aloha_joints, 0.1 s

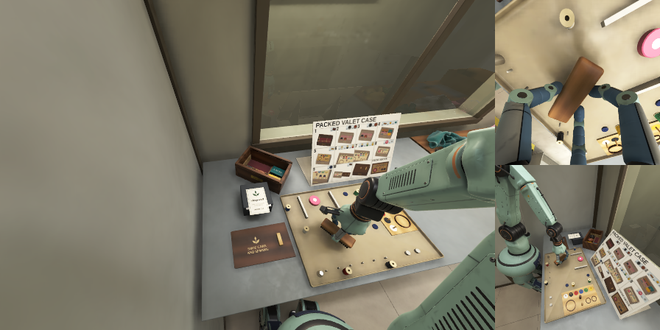R joints 16 9 137 4 24 22, 296 -94 64, 3 -2 -100, 75 -67 3, 41, tips 0 -34 147, 21 15 145, -21 15 145. Torso joints 268. Base. Camera 51 217 665, 66 6 -75, 9 -100 0
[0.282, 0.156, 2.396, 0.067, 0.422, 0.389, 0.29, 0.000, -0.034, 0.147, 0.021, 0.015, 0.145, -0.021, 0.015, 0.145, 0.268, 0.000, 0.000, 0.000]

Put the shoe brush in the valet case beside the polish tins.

[0.256, 0.049, 2.342, 0.043, 0.581, 0.427, 0.18, 0.000, -0.023, 0.143, 0.021, 0.007, 0.144, -0.021, 0.007, 0.144, 0.268, 0.000, 0.000, 0.000]
